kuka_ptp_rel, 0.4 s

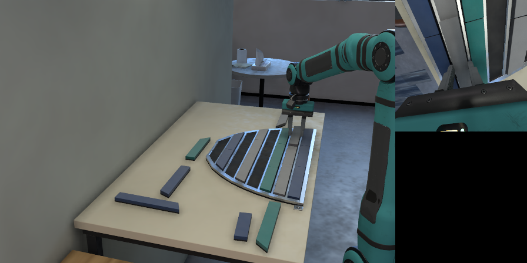R joints 52 -2 115 0 67 30, 403 -432 837, -1 1 -100, 99 14 -1, 32. Camera 70 1096 1449, 41 -84 -37, -90 -44 -1

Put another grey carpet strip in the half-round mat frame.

PTP_REL {A1 0.06, A2 0.31, A3 0.37, A4 0.00, A5 -0.68, A6 -0.06}
GRIP(0.0)
